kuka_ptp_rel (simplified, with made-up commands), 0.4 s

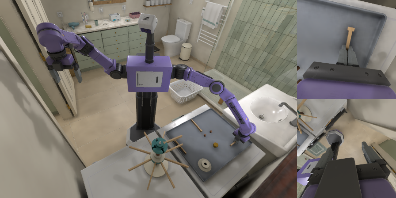R joints 169 37 27 63 68 159 113, 431 -413 581, 0 0 -100, 0 -100 0, 94. L joints 97 54 19 41 -21 -67 -73, 472 680 20, -7 12 -99, 88 48 0, 7. Torso joints 823. Base. Camera 1013 -67 1022, -71 6 -70, 4 100 4

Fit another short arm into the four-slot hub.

R: PTP_REL {A1 0.09, A2 0.07, A3 -0.04, A4 0.08, A5 -0.02, A6 -0.01, A7 0.00}
L: PTP_REL {A1 7.14, A2 1.38, A3 -2.95, A4 4.31, A5 -2.49, A6 -1.56, A7 2.17}
L: GRIP(0.0)
